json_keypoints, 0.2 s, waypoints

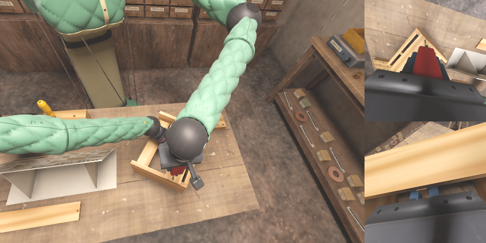R 767 86 79, 69 44 -58, 54 -84 0, 16. L 849 -39 318, 0 1 -100, -42 -91 -1, 42. Base. Camera 950 -182 868, -35 39 -85, 58 80 13
{"right": {"points": [684.2, 33.2, 148.2, 757.1, 101.3, 79.2, 776.4, 71.4, 79.2]}, "left": {"points": [849.3, -40.0, 438.4, 836.1, -67.3, 318.2, 862.2, -11.2, 318.5]}, "base": [0.0, 0.0, 0.000]}

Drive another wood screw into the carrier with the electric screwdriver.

{"right": {"points": [683.4, 32.9, 148.4, 760.9, 94.0, 79.4, 771.8, 76.9, 79.5]}, "left": {"points": [848.9, -38.4, 425.7, 837.6, -62.5, 305.8, 860.0, -15.5, 305.6]}, "base": [0.1, 0.0, -0.001]}
